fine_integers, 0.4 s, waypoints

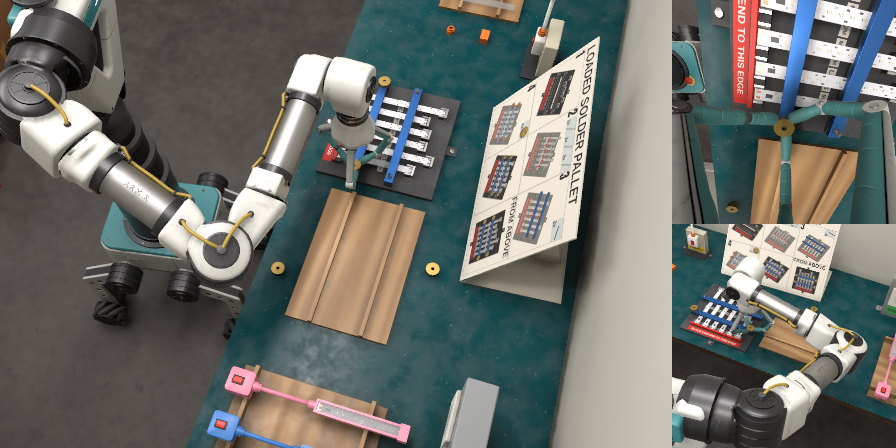R 548 -41 7, 0 0 -100, 87 -49 0, 18, tips 0 -14 166, 13 5 165, -14 12 167. Base. Camera 674 -793 1253, -10 45 -89, 99 15 -4
54817,-4124,662,27078,15889,35,1808,0,-1408,16559,1332,538,16513,-1363,1157,16653,0,0,0

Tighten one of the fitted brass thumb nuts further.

54866,-4309,731,27184,15734,45,1971,0,-1543,16587,1365,581,16530,-1358,1134,16764,1,10,-2
